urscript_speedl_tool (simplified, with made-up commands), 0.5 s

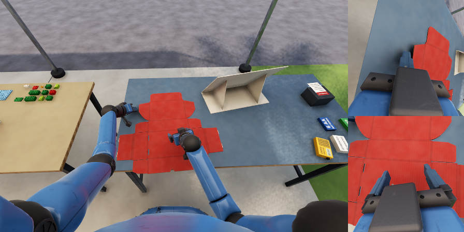R 24 752 427, -22 74 64, 94 -1 33, 94. L -251 785 621, 34 69 63, 86 -50 8, 0. Base. Head 0 54. Camera 1585, 0 81 59, 100 0 0

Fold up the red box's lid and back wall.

right: speedl(in_tool([-0.138, -0.014, -0.076, 0.04, 0.08, -0.03]), a=5)
right: rq_move(1)
left: speedl(in_tool([0.000, 0.000, 0.000, 0.00, 0.00, 0.00]), a=5)
left: rq_move(255)
set_base([0.000, 0.000, 0.000])
set_head([0.00, 0.00])
